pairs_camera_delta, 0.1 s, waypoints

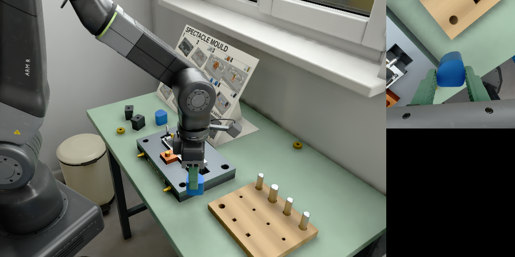R 2 115 758, 0 83 55, -4 55 -83, 40. Camera 611, 0 -83 -56

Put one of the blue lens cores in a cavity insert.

position x=+1 y=-46 z=+27 rotation rx=+0.5 ry=+16.5 rz=+11.2 grip=-10
